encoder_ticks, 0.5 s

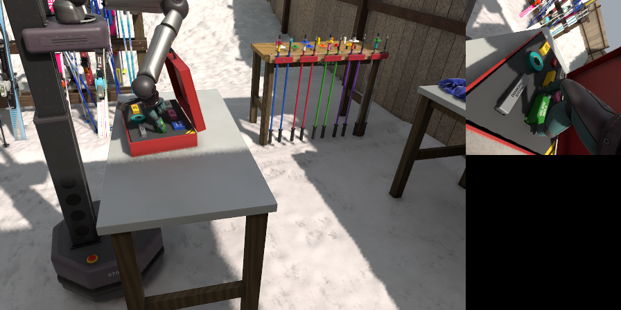R joints 10 100 -46 106 -72 -94 -42, 287 -160 867, 34 0 -94, 2 100 1, 63, tips 15 6 124, 23 83 125, 6 83 125, -10 43 56, -22 42 51. Torso joints 924. Base. Camera 83 -1382 1471, 34 78 -52, 92 -38 3
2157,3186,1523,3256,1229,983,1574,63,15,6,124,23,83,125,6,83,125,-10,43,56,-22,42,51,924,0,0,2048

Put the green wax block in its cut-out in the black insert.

2163,3196,1531,3245,1236,989,1573,48,15,20,124,23,76,125,5,76,124,-10,43,56,-21,41,51,924,0,0,2048
